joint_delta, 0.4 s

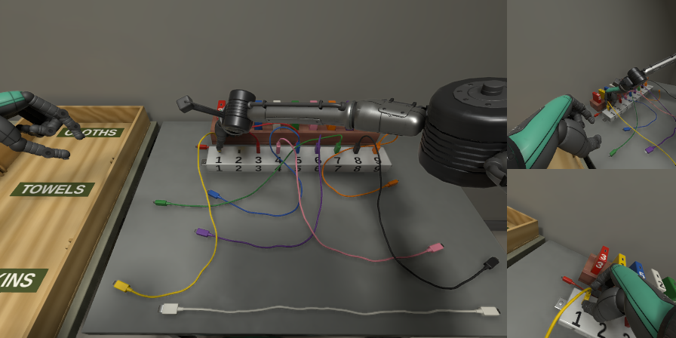R joints 88 10 -104 72 49 -49 90, 602 91 68, 3 27 -96, 100 -2 2, 4, tips 17 34 125, 16 61 126, 7 45 63, -10 43 56, -22 42 50. L joints 77 103 -78 116 144 -40 -28, 421 312 238, 3 -58 -82, -91 32 -26, 12, tips 15 -27 124, 15 -66 125, 6 -44 74, -10 -40 66, -21 -39 60. Torso joints 270. Base. Head 0 44. Camera 123 0 520, 65 0 -76, 0 -100 0

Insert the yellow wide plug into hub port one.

R489505497488511533462496t503535482i506465481m500499501r500500501l501500501 L500498500497499499501500t500500500i500500500m500500500r500500500l501500500 B500500500
